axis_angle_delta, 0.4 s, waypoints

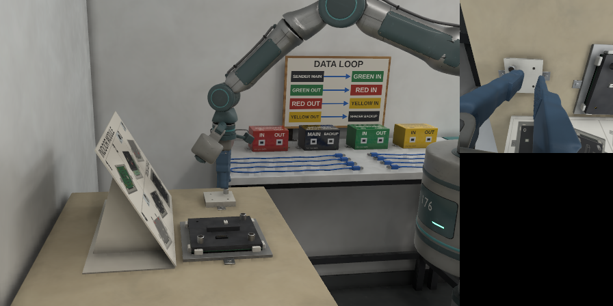R 632 -292 66, 0 1 -100, 28 96 1, 24. Base. Camera 822 932 498, -16 -95 -27, -99 16 2

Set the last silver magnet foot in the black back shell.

position: -1.3 -4.4 -0.3; rotation: -0.07 -0.01 -1.00 6.2
base: 0.0 0.0 0.0
